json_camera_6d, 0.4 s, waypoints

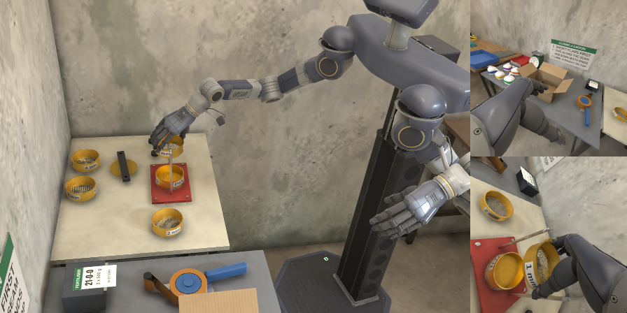R -227 -45 1650, -41 63 66, -64 32 -70, 96, tips 15 -9 124, 21 107 124, 4 103 126, -13 98 122, -28 98 106. L 353 131 1136, -68 37 63, 51 -39 77, 96, tips 15 12 123, 21 -106 124, 4 -106 125, -13 -107 122, -28 -104 102. Base. Camera 1132, 7 -80 -59
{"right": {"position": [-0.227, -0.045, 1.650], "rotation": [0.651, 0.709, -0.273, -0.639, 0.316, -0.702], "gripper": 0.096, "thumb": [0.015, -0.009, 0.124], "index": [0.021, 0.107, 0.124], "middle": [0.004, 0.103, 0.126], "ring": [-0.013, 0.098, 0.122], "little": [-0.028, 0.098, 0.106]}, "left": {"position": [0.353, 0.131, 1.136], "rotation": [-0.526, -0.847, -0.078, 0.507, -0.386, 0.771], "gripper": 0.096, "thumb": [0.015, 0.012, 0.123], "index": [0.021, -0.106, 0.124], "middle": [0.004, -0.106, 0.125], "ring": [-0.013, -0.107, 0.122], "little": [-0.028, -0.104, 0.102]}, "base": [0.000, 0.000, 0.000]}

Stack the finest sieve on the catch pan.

{"right": {"position": [-0.231, 0.018, 1.697], "rotation": [0.650, 0.710, -0.273, -0.638, 0.314, -0.703], "gripper": 0.084, "thumb": [0.015, 0.018, 0.128], "index": [0.020, 0.083, 0.129], "middle": [0.005, 0.091, 0.126], "ring": [-0.012, 0.096, 0.122], "little": [-0.028, 0.098, 0.106]}, "left": {"position": [0.353, 0.131, 1.136], "rotation": [-0.527, -0.846, -0.077, 0.507, -0.386, 0.771], "gripper": 0.096, "thumb": [0.015, 0.012, 0.123], "index": [0.021, -0.106, 0.124], "middle": [0.004, -0.106, 0.125], "ring": [-0.013, -0.107, 0.122], "little": [-0.028, -0.104, 0.102]}, "base": [0.000, 0.000, 0.000]}
